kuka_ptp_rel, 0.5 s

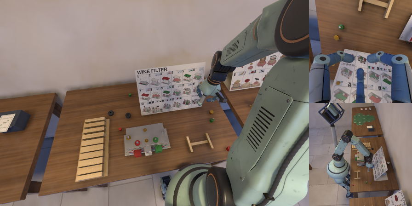R joints 19 18 121 3 38 -93, 382 -127 191, -1 1 -100, 31 95 1, 34, tips 0 -25 133, 22 13 132, -22 12 132. Torso joints 314. Base. Head -10 56. Camera 38 199 754, 55 -10 -83, -17 -98 0

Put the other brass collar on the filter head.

PTP_REL {A1 6.06, A2 11.96, A3 -15.38, A4 0.88, A5 3.37, A6 2.24}
